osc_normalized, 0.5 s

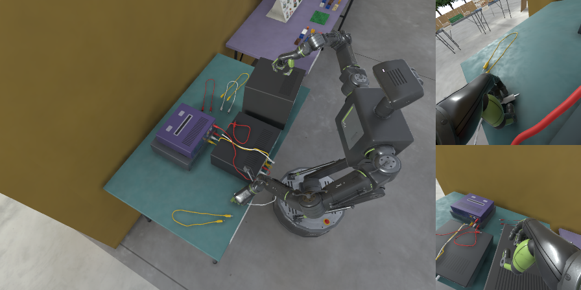R 380 -338 414, 21 37 -91, 87 -50 -1, 11, tips 17 29 106, 17 66 108, 6 44 74, -10 40 66, -21 39 59. L 598 174 -4, 18 -22 -96, -76 -65 1, 11, tips 18 -28 106, 17 -66 107, 6 -43 74, -10 -40 65, -21 -39 60. Base. Camera 700 669 1391, 0 -51 -86, -100 0 0

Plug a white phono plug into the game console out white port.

[0.000, 0.000, 0.000, 0.000, 0.000, 0.000, 0.77, 0.000, 0.000, 0.000, 0.000, 0.000, 0.000, 0.000, 0.000, 0.000, 0.000, 0.000, 0.000, 0.000, 0.000, 0.000, -0.002, 0.002, -0.004, 0.000, 0.000, 0.000, 0.84, 0.001, -0.013, -0.007, 0.008, 0.028, -0.006, 0.000, 0.000, -0.020, 0.000, 0.000, -0.020, 0.002, -0.001, -0.017, 0.000, 0.000, 0.000]
